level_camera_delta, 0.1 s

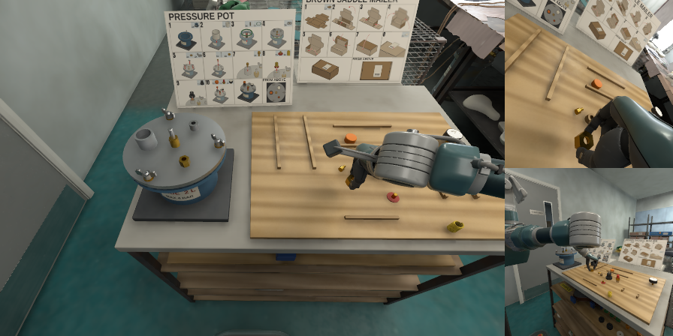R 244 462 330, 0 100 0, 30 0 95, 10, tips 15 29 124, 15 63 125, 6 44 64, -10 42 57, -22 42 51. Base. Head 0 52. Camera 538, 0 78 62, 100 0 0

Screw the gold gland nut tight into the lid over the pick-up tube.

R454478505500481500490t503528490i505473489m500501499r500500500l500500500 B500500500
